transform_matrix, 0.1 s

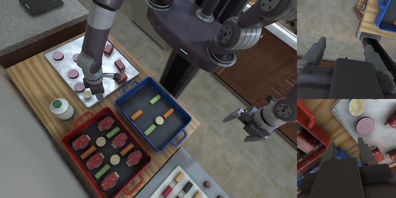R 508 -75 105, -1 0 -100, -46 -89 1, 53. L 216 446 231, 0 0 -100, 1 -100 0, 94. Base. Camera 638 256 774, -38 -21 -90, -72 67 15
right matrix: 0.888 -0.460 -0.013 0.508 -0.460 -0.888 -0.003 -0.075 -0.010 0.009 -1.000 0.105; gripper: 0.053
left matrix: 1.000 0.012 -0.003 0.216 0.012 -1.000 -0.002 0.446 -0.003 0.002 -1.000 0.231; gripper: 0.094
base: 0.000 0.000 0.000

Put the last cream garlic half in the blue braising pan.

right matrix: 0.814 -0.581 -0.009 0.529 -0.581 -0.814 -0.006 -0.114 -0.004 0.010 -1.000 0.098
left matrix: 1.000 0.012 -0.003 0.216 0.012 -1.000 -0.001 0.446 -0.003 0.001 -1.000 0.231
